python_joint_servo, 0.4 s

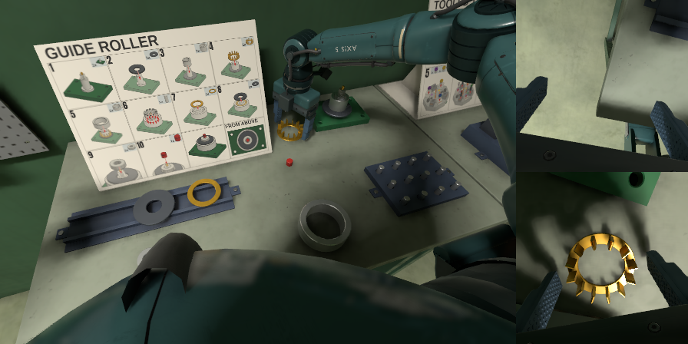R joints 95 35 -117 70 -77 69 -85, 564 -261 24, 0 0 -100, -89 -45 0, 90. L joints 104 91 -96 133 -85 96 -138, 300 353 145, 0 0 -100, 0 -100 0, 110. Torso joints 394. Base. Head -17 52. Camera 102 -22 466, 59 -18 -78, -29 -96 0
right.servo_j([1.665, 0.608, -2.047, 1.222, -1.343, 1.208, -1.488])
right.gripper.move(0.090)
left.servo_j([1.821, 1.584, -1.684, 2.319, -1.478, 1.673, -2.401])
left.gripper.move(0.110)
torso.move(0.394)
base.move(0.000, 0.000, 0.000)
head.move(-0.299, 0.901)

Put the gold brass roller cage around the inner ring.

right.servo_j([1.646, 0.602, -2.048, 1.209, -1.348, 1.194, -1.491])
right.gripper.move(0.069)
